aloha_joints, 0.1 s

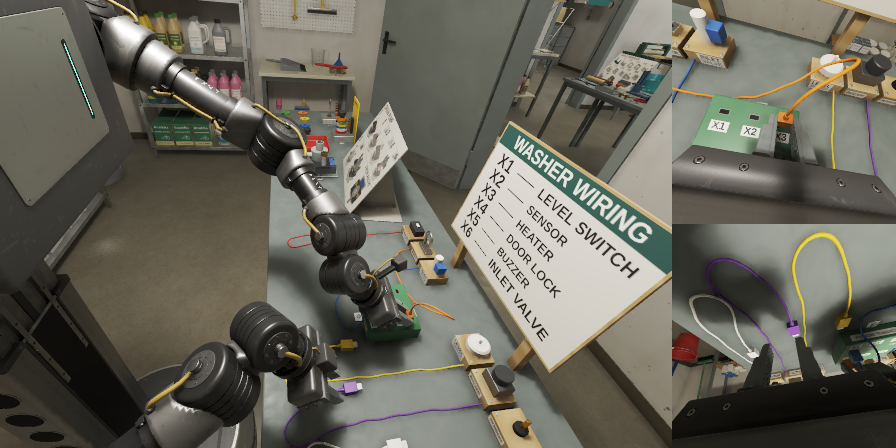R joints 6 17 -29 115 -6 -84 39, 487 -179 70, 53 0 -85, -1 100 0, 32. L joints 62 -5 -99 56 -28 -55 -57, 665 -38 57, 72 0 -69, 0 -100 -1, 19. Torso joints 864. Base. Camera 409 -427 638, 16 77 -62, 99 -13 8
[1.074, -0.082, -1.727, 0.974, -0.496, -0.956, -1.000, 0.17, 0.100, 0.290, -0.514, 2.000, -0.103, -1.462, 0.676, 0.29, 0.864, 0.000, 0.000, 0.000]

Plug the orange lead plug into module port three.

[1.075, -0.079, -1.706, 0.977, -0.525, -0.947, -1.000, 0.00, 0.100, 0.285, -0.507, 2.000, -0.105, -1.465, 0.670, 0.29, 0.863, 0.000, 0.000, 0.000]
